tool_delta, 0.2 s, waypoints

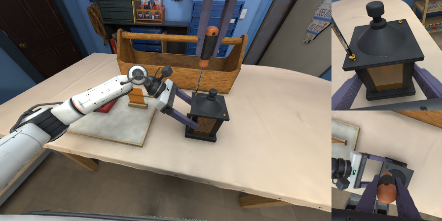R 116 110 339, 0 100 0, 100 0 -4, 33. L 117 332 294, 81 57 -16, -20 0 -98, 102. Base. Camera 415, 0 72 69, 100 0 0

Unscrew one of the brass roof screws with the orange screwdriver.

R500500500500500558467 L501500499501499500486 B500500500
